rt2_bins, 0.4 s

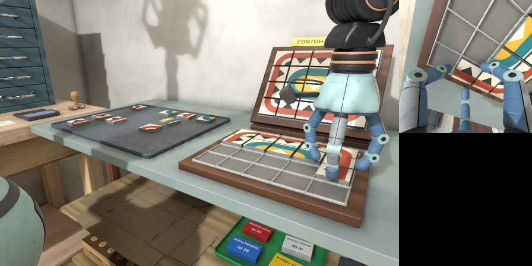R 378 -453 47, 1 -1 -100, 100 -2 1, 63, tips 0 -38 146, 35 20 147, -35 20 147. Base. Camera -68 -480 229, 78 54 -31, 56 -83 -1

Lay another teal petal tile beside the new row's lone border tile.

0 128 130 133 128 128 126 140 128 126 128 128 128 128 127 128 128 128 128 128
